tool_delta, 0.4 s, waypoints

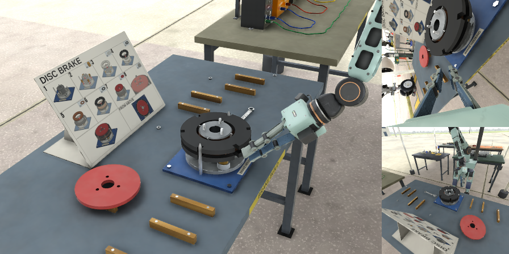R 143 636 876, -76 64 8, 62 70 36, 19. Base. Camera 758, -1 53 84, 100 3 0

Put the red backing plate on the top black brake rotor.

R492469532473471470500 B500500500
